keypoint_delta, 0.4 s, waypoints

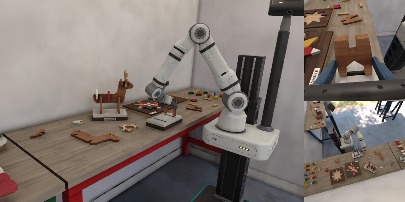R 134 382 1347, 50 54 67, 80 -1 -59, 78. Base. Camera 490, 1 26 97, 100 -5 0

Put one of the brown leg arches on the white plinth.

R502506504509502494493503504 B500500500
